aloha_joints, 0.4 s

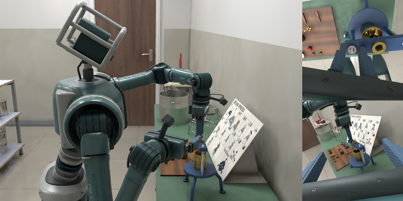R joints 2 22 57 139 -67 93 -21, 301 -278 324, 60 79 -7, 80 -61 -3, 110. L joints 103 9 -91 83 -78 93 46, 451 -23 228, 0 1 -100, -48 -88 -1, 24. Torso joints 363. Base. Camera 88 -1098 655, 15 96 -26, 99 -15 0
[1.796, 0.157, -1.587, 1.454, -1.356, 1.627, 0.794, 0.22, 0.036, 0.383, 0.997, 2.434, -1.177, 1.619, -0.369, 1.00, 0.363, 0.000, 0.000, 0.000]

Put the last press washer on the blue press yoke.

[1.825, 0.367, -1.589, 1.662, -1.463, 1.560, 0.813, 0.26, 0.036, 0.383, 0.996, 2.433, -1.178, 1.619, -0.369, 1.00, 0.363, 0.000, 0.000, 0.000]
